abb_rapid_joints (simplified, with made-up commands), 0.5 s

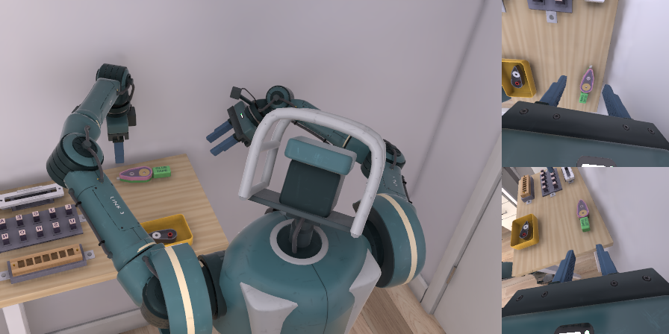R joints 71 32 -65 74 -72 64 -52, 580 -53 94, 10 76 -64, 99 -12 0, 40. L joints 111 21 -121 58 -61 82 112, 597 190 128, 1 -1 -100, 99 -14 1, 68. Torso joints 294. Base. Camera -605 432 1260, 64 -32 -69, -37 -93 9
T_ROB_R: MoveAbsJ [70.9,31.6,-65.2,73.8,-72.0,64.2,-52.0], v10, fine, tool0;
T_ROB_R: g_MoveTo 39.7;
T_ROB_L: MoveAbsJ [111.2,21.2,-120.6,58.5,-61.0,81.9,111.6], v10, fine, tool0;
T_ROB_L: g_MoveTo 67.6;
Set_torso [293.9];
Set_base [0.0,0.0,0.0];

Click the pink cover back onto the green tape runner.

T_ROB_L: MoveAbsJ [111.8,21.8,-120.7,58.9,-60.9,82.3,111.4], v20, fine, tool0;
T_ROB_L: g_MoveTo 71.5;
